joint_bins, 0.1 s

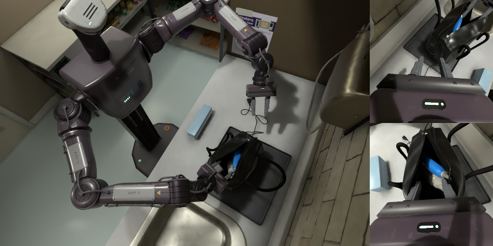R joints 82 35 -84 76 -51 23 -125, 615 -20 1061, 12 73 -67, 99 -16 1, 53. L joints 117 64 -123 93 -37 27 -103, 613 258 1117, 41 -56 -72, -81 -59 0, 40. Torso joints 801. Base. Camera 690 -219 1907, -36 29 -89, 79 60 -12

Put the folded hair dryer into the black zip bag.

128 128 128 128 128 128 128 124 128 128 128 128 128 128 128 94 128 128 128 128
